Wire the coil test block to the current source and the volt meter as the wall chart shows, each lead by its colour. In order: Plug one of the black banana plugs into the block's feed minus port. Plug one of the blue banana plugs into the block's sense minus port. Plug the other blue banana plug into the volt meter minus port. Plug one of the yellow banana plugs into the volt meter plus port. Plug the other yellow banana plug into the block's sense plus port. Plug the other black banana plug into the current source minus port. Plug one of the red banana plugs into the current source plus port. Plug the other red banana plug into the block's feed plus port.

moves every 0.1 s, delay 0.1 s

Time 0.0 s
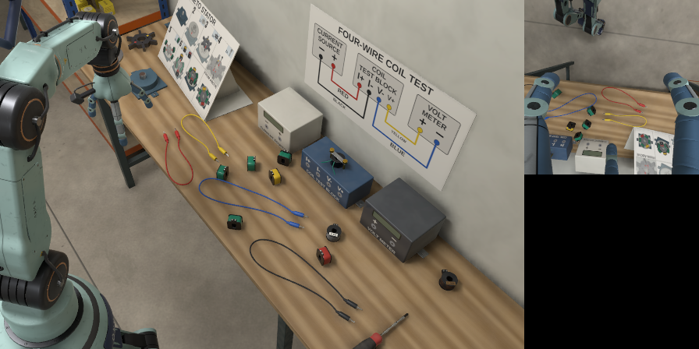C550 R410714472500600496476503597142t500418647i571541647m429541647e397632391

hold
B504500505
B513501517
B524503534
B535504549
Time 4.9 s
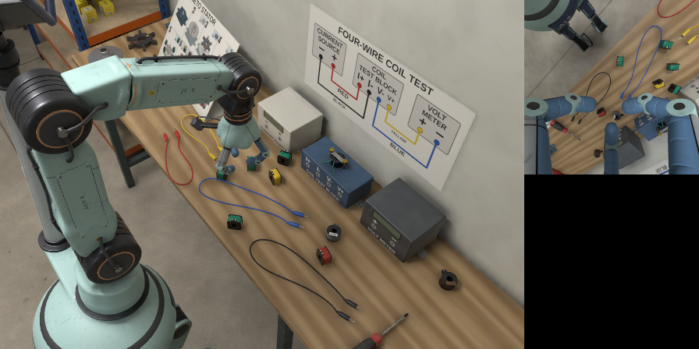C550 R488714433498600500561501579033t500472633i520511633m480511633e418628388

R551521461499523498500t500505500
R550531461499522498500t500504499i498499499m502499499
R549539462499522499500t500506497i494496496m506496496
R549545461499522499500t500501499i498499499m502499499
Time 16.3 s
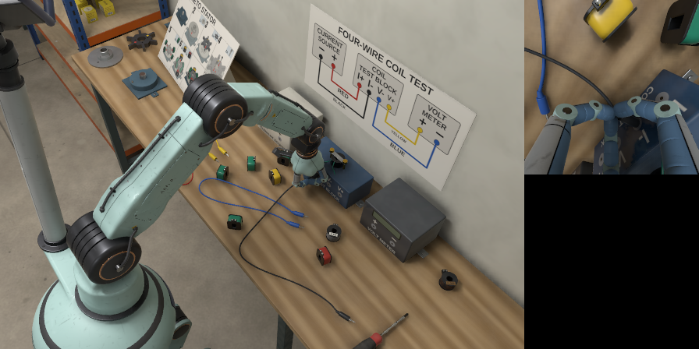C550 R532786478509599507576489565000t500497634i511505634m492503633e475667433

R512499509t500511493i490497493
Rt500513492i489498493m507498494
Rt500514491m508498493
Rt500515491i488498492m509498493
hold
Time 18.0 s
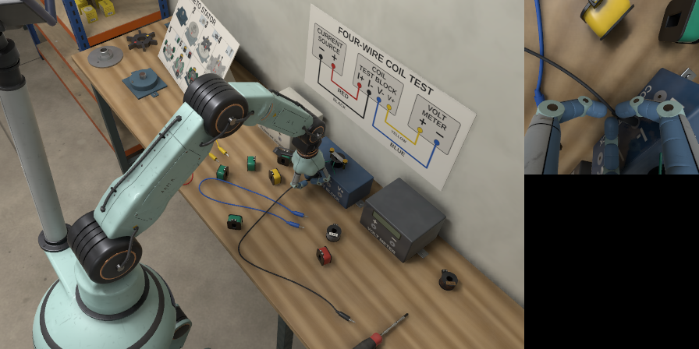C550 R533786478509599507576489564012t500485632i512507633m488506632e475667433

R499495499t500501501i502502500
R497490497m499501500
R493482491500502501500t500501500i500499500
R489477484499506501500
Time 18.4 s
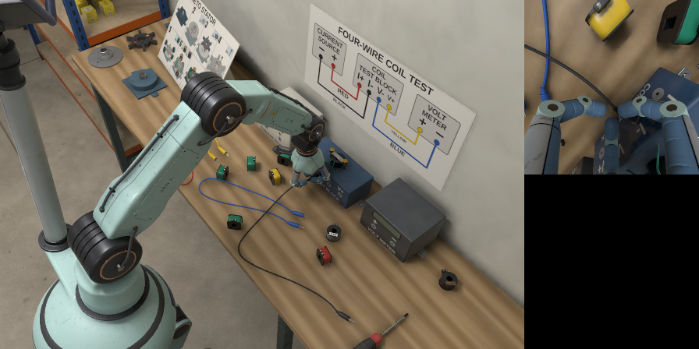C550 R532783477509599507576489564016t500484633i514510633m487507633e474665432

R487477475498512502500
R485481466498518504500t500495500i504502500m495503500
R485489458498524505500i504502500
R486496456498526505500
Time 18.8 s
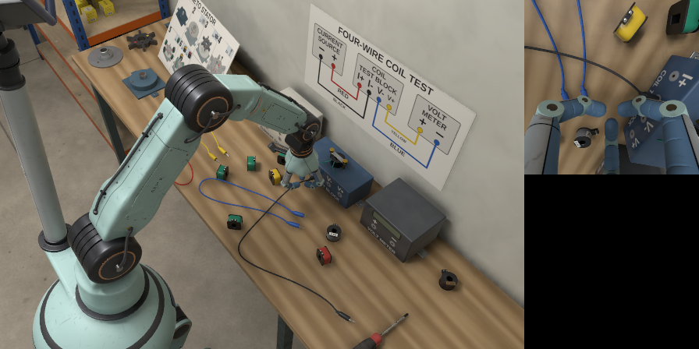C550 R526774465506600503588493547019t500482633i515509633m485508632e469655425

R488499462498523505500
R491501472499518504500
R496504485499510502500
R499506493499504501500
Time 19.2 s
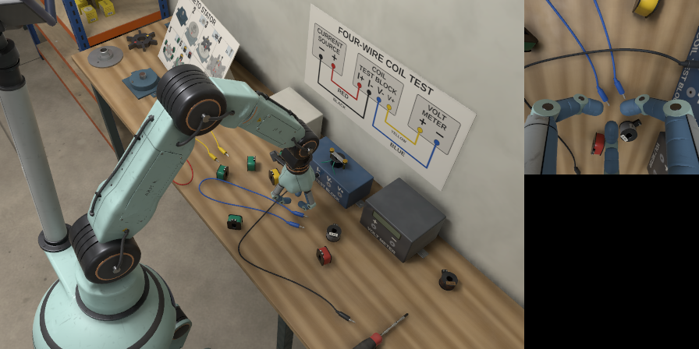C550 R521773450501600501598499517025t500480633i517510633m482510633e466650418

hold
hold
R500500500500500500500
hold
R499501501
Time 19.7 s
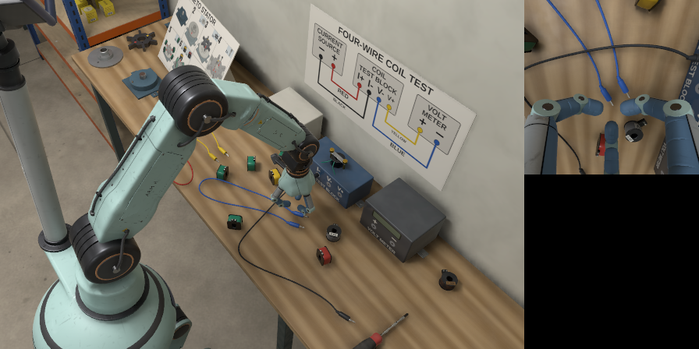C550 R521775449501600500599499515025t500480633i517511633m482510633e467650418

R498504505
R497507510500501501500
R497514513
R497520512500501500500
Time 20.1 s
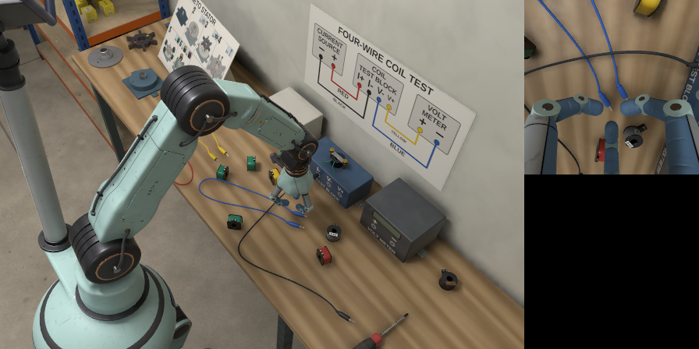C550 R520777452500600500599500514025t500480633i517511633m482510633e468652419

R498527508
R499531503
R500528500
R500524499
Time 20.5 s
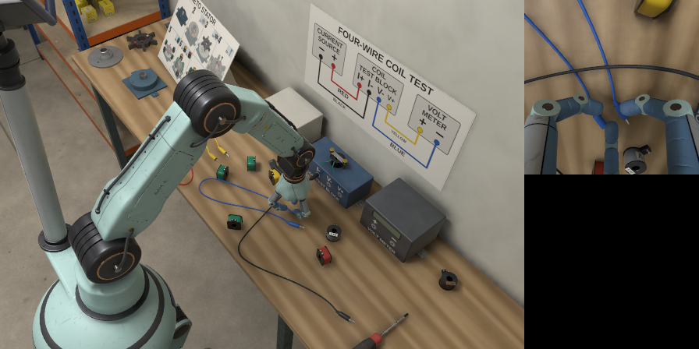C550 R519789455500600500599500514025t500480633i517511633m482510633e472658424

R500517500
R500510500t500506500i496497500m504498500
hold
Rm504498500
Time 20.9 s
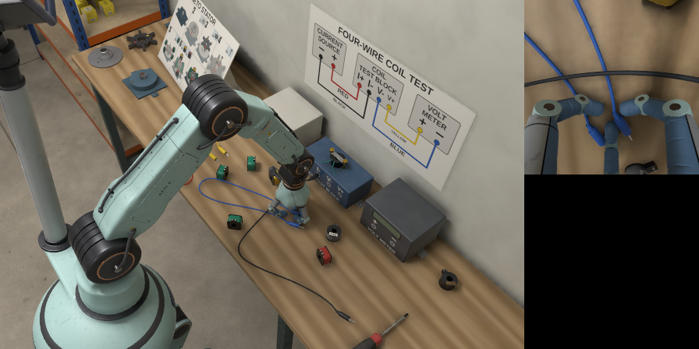C550 R519795455500600500599500514020t500483632i516509632m484509632e475662426

Rt500504500i496498500m504498500
Ri496498500m504498500
Rt500503500i496498500
Rt500504500i501501500m499501500
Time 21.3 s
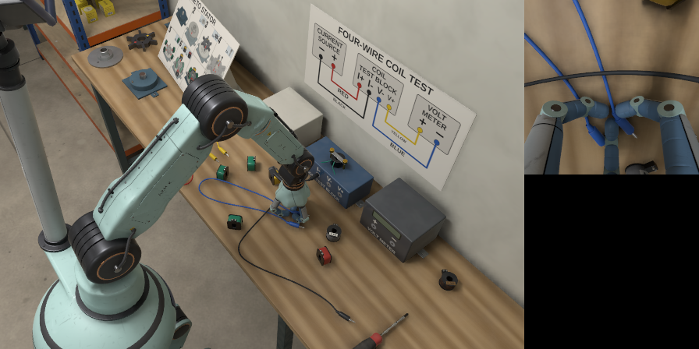C550 R519795455500600500599500514011t500488632i512507632m488507632e475662426

hold
Rt500504500
Rt500504501
Rt500504501
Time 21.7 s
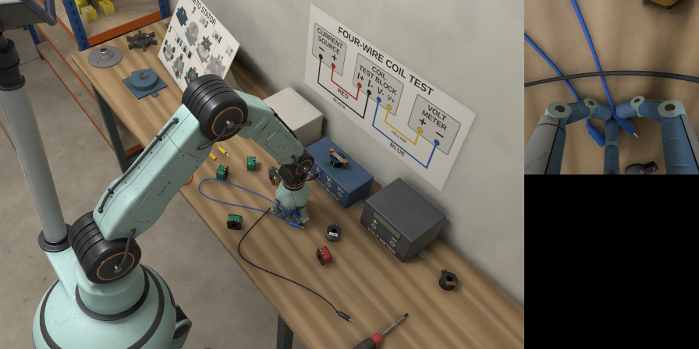C550 R519795455500600500599500514009t500492632i513507632m487508632e475662426

Rt500504501
Rt500504501m499500501
Rt500503498i495497497m505497497
Rt500512490i482489486m518489486
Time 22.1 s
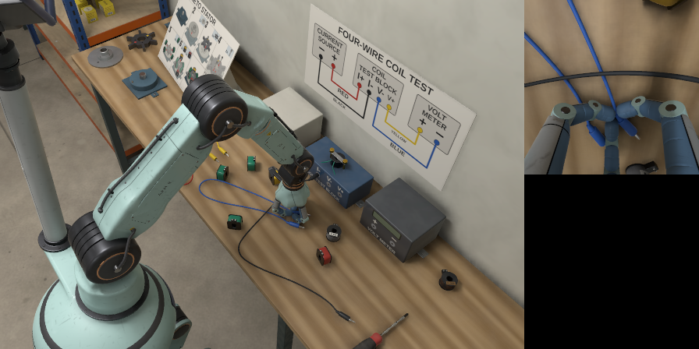C550 R519795455500600500599500514007t500497632i513509632m487508632e475662426

Rt500520480i473483472m527484472
Rt500521480i473483470m525485473
R499498500t500517485i477485477m521487479
R499495500t500514489i481486482m518489483
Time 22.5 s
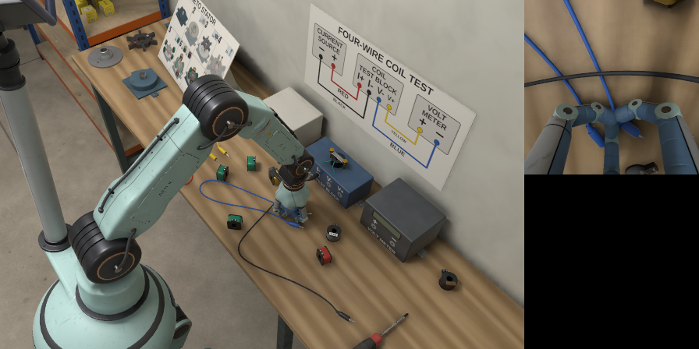C550 R519795455500600500599500514000t500501629i508508629m493504629e476662426

R500490500
R500484500m519489482
R500479499t500515488i480486481
R500475499
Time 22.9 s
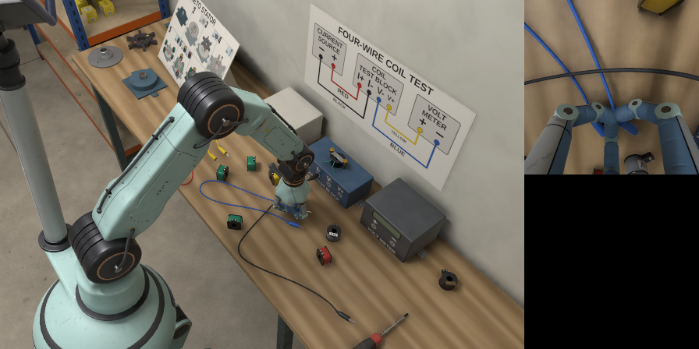C550 R519790455500600500599500514000t500500630i508507630m493504630e474660425

R501471500
R500470500t500515487i479485480m520489480
R500475500
R500482500
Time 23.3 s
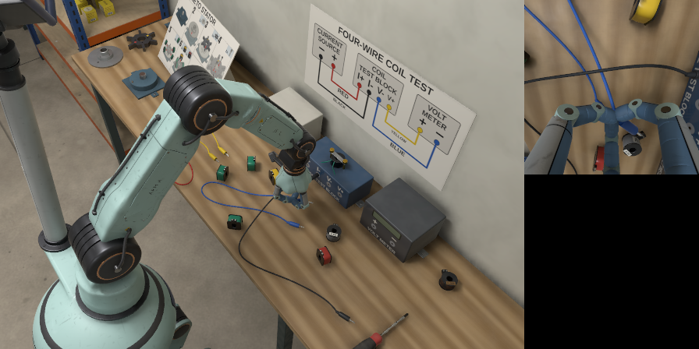C550 R519779455500600500599500514000t500501630i508508631m493504630e468653422

R500491500
R500497500
hold
hold
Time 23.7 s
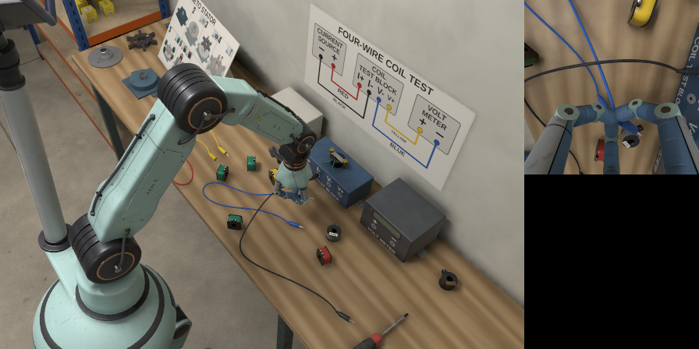C550 R519774455500600500599500514000t500501630i508508631m493504631e466651420

hold
R500497500
R500493500
R502491501500497500500
R504492503500492499500
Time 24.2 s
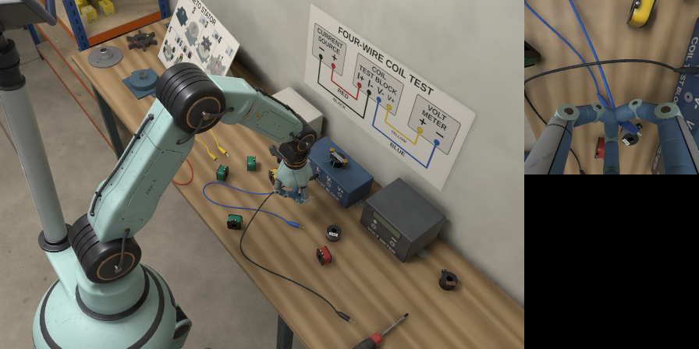C550 R519772455500600500599500514000t500501630i508508631m493504631e466650420

R507496505500484497500
R511499507500477496500
R514505508501470495500
R516511510501466494500
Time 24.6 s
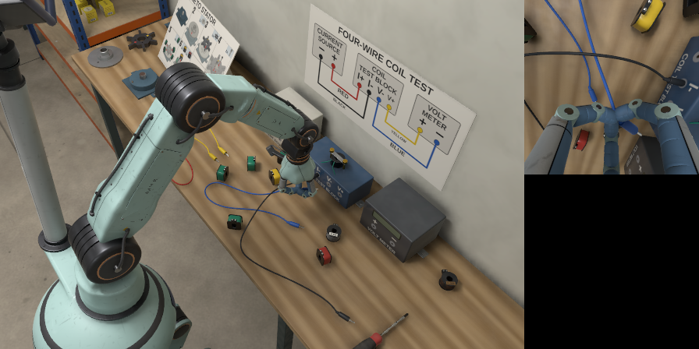C550 R523771457504600501591496541000t500501630i508508631m493504631e466650420

R515520509502469495500t500517484i476483475m522488476
R514528509502474496500t500520481i474481470m524487472
R513528508501483497500t500521479i472480466m527486468
R511524508501490498500
